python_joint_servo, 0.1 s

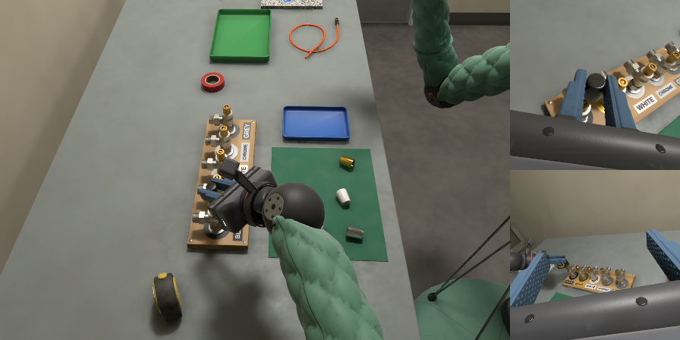R joints 0 36 57 141 -96 74 2, 480 -535 376, 94 34 -7, 33 -93 -14, 110. L joints 79 28 -88 110 -144 42 52, 784 -167 139, 56 -67 -50, -77 -64 0, 21. Torso joints 651. Camera 757 302 753, -7 -63 -77, -99 14 -2
right.servo_j([-0.005, 0.627, 0.996, 2.461, -1.673, 1.293, 0.041])
right.gripper.move(0.110)
left.servo_j([1.371, 0.487, -1.541, 1.922, -2.514, 0.741, 0.907])
left.gripper.move(0.021)
torso.move(0.651)

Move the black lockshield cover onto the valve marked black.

left.servo_j([1.355, 0.498, -1.543, 1.920, -2.522, 0.726, 0.897])
left.gripper.move(0.000)
